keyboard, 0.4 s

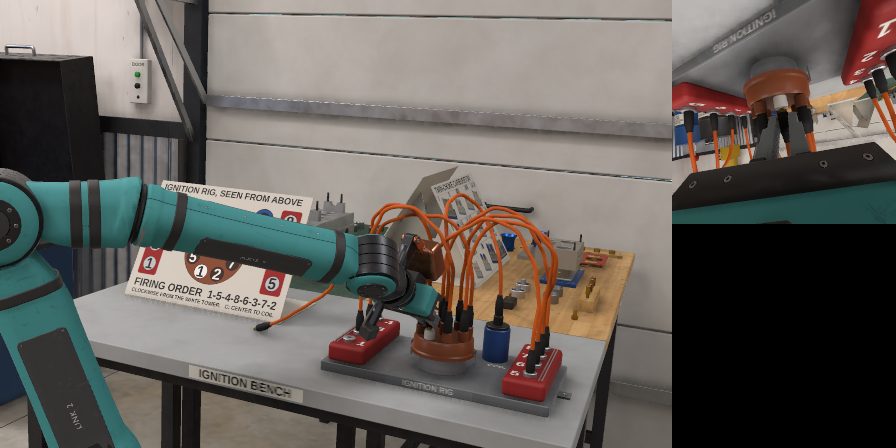R 185 415 1341, 51 56 65, -78 0 62, 14. Base. Camera 539, 1 18 98, 100 -5 0

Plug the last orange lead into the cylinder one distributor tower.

> f5 x13
